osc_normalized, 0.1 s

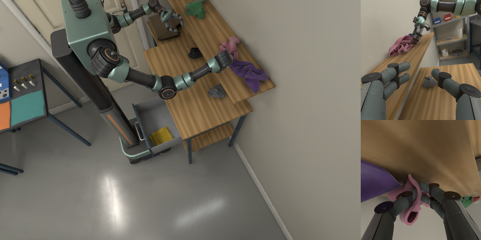R 692 -177 1204, 40 61 -68, -79 61 8, 0, tips 0 -11 147, 12 5 148, -12 6 147. L 526 152 1219, 37 -91 -17, -88 -29 -37, 37, tips 0 28 146, 12 -27 146, -12 -27 146. Base. Camera 199 -926 2148, 10 43 -90, 93 -35 -6

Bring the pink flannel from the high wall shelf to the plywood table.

[-0.002, 0.004, 0.019, 0.000, 0.000, 0.000, 1.00, 0.000, 0.000, 0.000, 0.000, 0.000, 0.000, 0.000, 0.000, 0.000, 0.000, 0.000, 0.000, 0.000, 0.000, 0.000, 0.41, 0.000, 0.000, 0.000, 0.000, 0.000, 0.000, 0.000, 0.000, 0.000, 0.000, 0.000, 0.000]
